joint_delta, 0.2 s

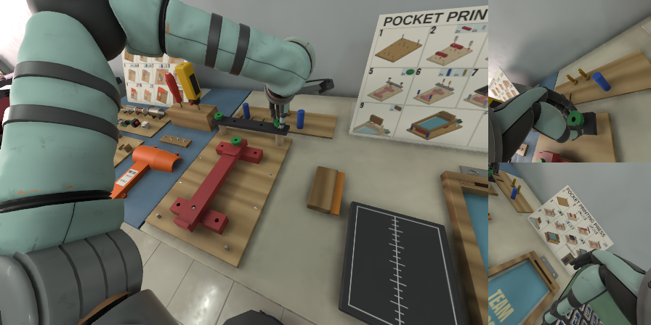R joints 108 91 -62 106 124 -89 51, 540 -274 1084, 0 0 -100, 94 34 0, 81, tips 13 -10 103, 18 89 104, 3 90 105. L joints 140 65 -125 107 108 -87 137, 579 259 947, -1 0 -100, -68 -73 0, 22, tips 14 -21 105, 20 -56 106, 6 -55 105. Torso joints 144. Base. Head 36 35. Camera 201 50 1252, 49 49 -72, 57 -81 -16

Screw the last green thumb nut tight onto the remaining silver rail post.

R500500500499500500499500t500500500i500500500m500500500 L444610574557363636217485t502487497i498509498m500506498 B500500500
